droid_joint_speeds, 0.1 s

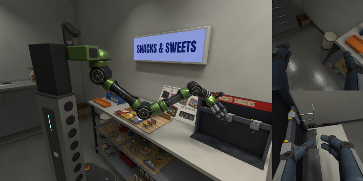R joints 72 45 80 7 -66 113, 264 -970 239, -29 -69 -66, -92 39 -1, 15, tips 0 -17 145, 12 16 146, -12 15 146. L joints 75 -9 142 71 -108 64, 340 498 161, 71 41 -57, 50 -87 0, 126, tips 0 75 145, 12 -74 147, -12 -74 147. Torso joints 517. Base. Camera -598 -844 591, 85 45 -26, 47 -88 -1

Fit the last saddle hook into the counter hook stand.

[-0.04, -0.18, 0.60, -0.05, -0.42, 0.08, 0.78, 0.000, 0.000, 0.000, 0.000, 0.000, 0.000, 0.000, 0.000, 0.000, 0.00, 0.00, 0.00, 0.00, 0.00, 0.00, 0.00, 0.000, 0.000, 0.000, 0.000, 0.000, 0.000, 0.000, 0.000, 0.000, 0.000, 0.000, 0.000, 0.00]
